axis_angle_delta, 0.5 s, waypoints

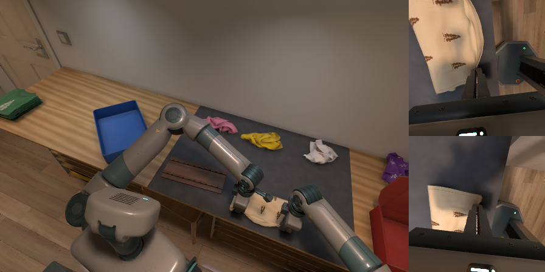R 461 -372 920, 0 0 -100, -99 -15 0, 3. L 433 -184 919, 0 1 -100, -99 -14 0, 4. Base. Camera -1 -242 1820, 59 33 -74, 52 -85 3

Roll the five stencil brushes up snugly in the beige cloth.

right position: -0.2 -0.1 0.1; rotation: 0.42 0.91 0.04 0.1; gripper: 1.6
left position: -0.2 0.0 0.1; rotation: -0.84 -0.54 0.02 0.3; gripper: 1.6
base: 0.0 0.0 0.0
